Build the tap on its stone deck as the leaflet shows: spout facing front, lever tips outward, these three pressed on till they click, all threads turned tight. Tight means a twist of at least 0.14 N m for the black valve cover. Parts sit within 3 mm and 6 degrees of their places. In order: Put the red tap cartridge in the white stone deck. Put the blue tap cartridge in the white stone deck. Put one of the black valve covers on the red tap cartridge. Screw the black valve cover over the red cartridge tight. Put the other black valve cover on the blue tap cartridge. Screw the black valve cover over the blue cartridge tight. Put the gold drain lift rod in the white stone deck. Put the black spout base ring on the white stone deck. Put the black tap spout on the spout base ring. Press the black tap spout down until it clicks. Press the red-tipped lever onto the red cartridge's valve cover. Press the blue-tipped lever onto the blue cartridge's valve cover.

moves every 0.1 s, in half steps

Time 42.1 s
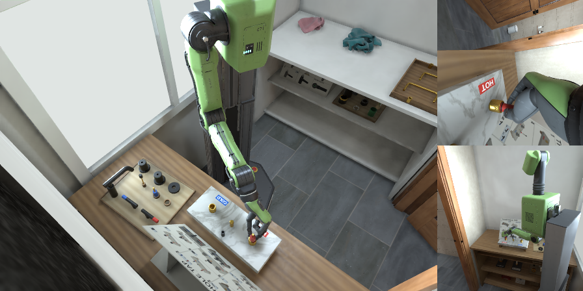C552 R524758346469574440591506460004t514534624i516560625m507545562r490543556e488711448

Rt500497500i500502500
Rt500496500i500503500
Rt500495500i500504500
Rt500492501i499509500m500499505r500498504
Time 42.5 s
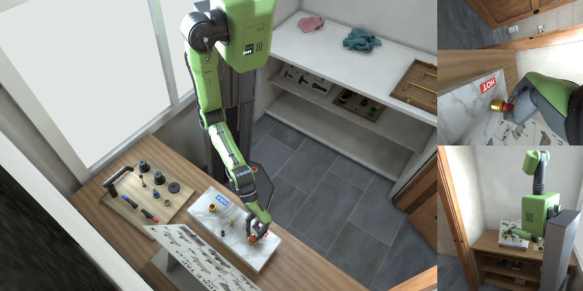C552 R524759346468574441591507460010t514530624i516564625m507545562r490543556e488711448

Rm500499506r500497506
Rm500500507r500498507
Rt501498500i500501500m499500506r500500506
Rm499500505
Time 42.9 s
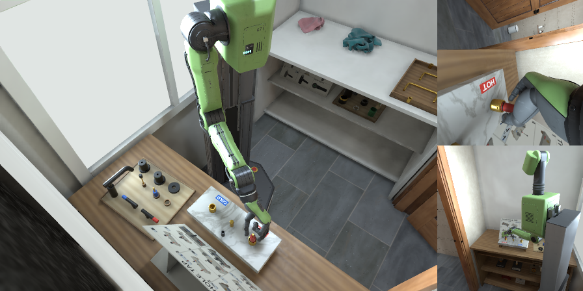C552 R524759346468574441591507460020t514523624i515572625m506544571r490540564e488711448

R500490500r500500502
R500480500t500499500m500500502
R502470500
R502460500
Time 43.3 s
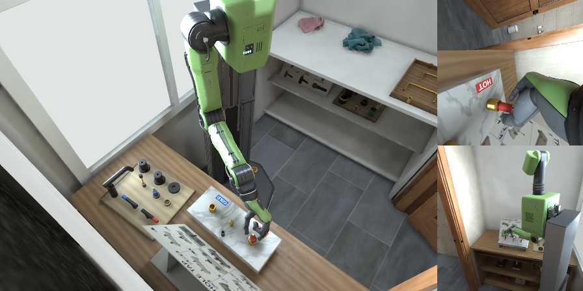C552 R524755346468574441591507460020t515523624i515572625m506543574r490540566e488711448

R500454498
R500456498
R500466500
R500476500
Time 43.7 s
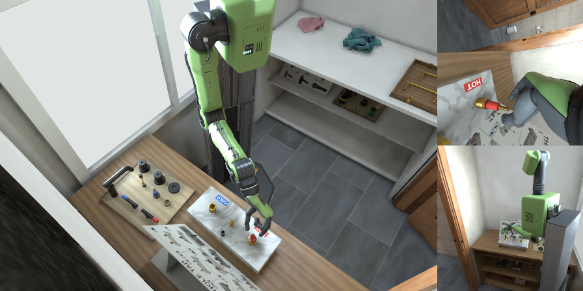C552 R524746346469574441591506460020t515522624i515572625m506543574r490540566e488711448

R500488500
hold
hold
Rt500499500i500502500m500500501
Rt500492502i501510502m500501512
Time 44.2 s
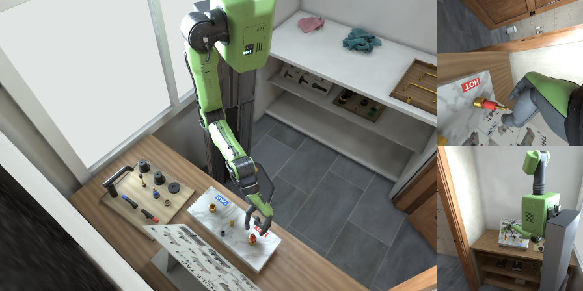C552 R524745345469574441591506460022t515522624i515573625m506543575r490540566e488711448

Rt500480502i502521502m499512533
Rt500472499i505525500m498539546
Rt500475497i504521497m498558535
Ri506513497m501545515
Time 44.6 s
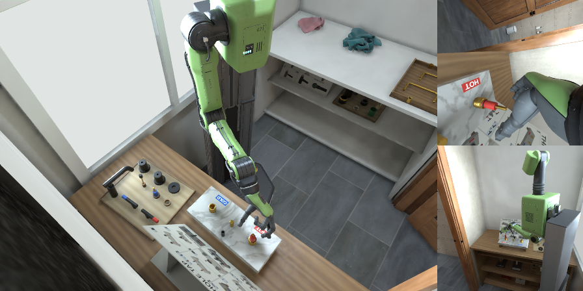C552 R524745345469574441591506460081t515494625i519600626m504580623r490540566e488711448

Rm502526502
Ri503503499
hold
R500498498502502498500t500509501i500495501m500495500
